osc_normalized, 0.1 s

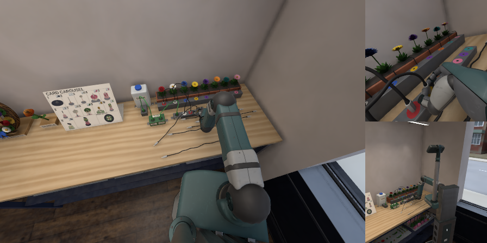R 676 195 43, 50 73 -46, 80 -59 -6, 0, tips 19 36 104, 18 57 108, 7 45 63. Base. Head 10 57. Camera 8 185 893, 53 9 -84, 17 -99 0

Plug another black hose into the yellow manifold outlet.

[0.000, 0.000, 0.018, 0.000, 0.000, 0.000, 1.00, -0.004, -0.044, 0.019, -0.009, 0.047, 0.028, 0.000, 0.000, 0.000, 0.000, 0.000, 0.000, 0.000, 0.000]
